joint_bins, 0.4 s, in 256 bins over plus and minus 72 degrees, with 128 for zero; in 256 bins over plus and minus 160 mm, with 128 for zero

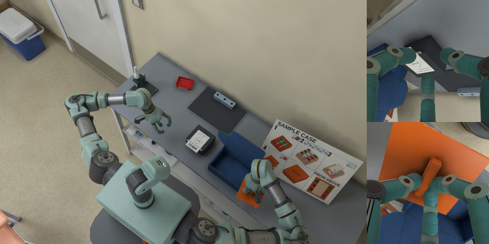R joints 60 56 -64 123 -150 127 105, 401 -284 161, -1 -5 -100, -3 100 -5, 6, tips 0 -17 146, 8 6 143, -3 6 145. L joints 61 65 -67 121 111 -83 -23, 424 236 183, 12 -40 -91, 19 91 -38, 33, tips 0 25 147, 21 -12 146, -21 -12 146. Torso joints 490. Base. Camera -121 -249 1533, 40 27 -87, 57 -82 1

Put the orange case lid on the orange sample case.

139 106 112 110 131 121 149 0 128 128 128 128 128 128 128 128 128 128 128 128 128 128 128 128 60 128 128 128 128 128 128 128 128 128 128 128 128 128
